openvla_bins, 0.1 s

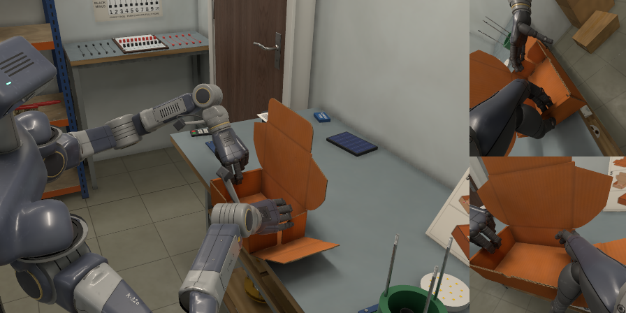R 40 148 1125, -26 32 91, 91 -23 34, 96, tips -19 -14 114, 22 131 106, 4 130 108, -11 128 105, -32 124 84. L -10 63 1284, 14 81 56, -42 -47 78, 12, tips 14 -33 124, 23 -60 124, 5 -60 123, -10 -43 54, -22 -42 51. Base. Camera 727, 0 -88 -47

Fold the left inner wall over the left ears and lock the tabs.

128 128 128 128 128 128 255 138 120 124 128 127 129 128 128 128 128 128 128 128 130 127 129 117 120 119 122 137 59 129 128 128 128 128 128 129 128 129 128 127 130 127 127 129 128 128 128
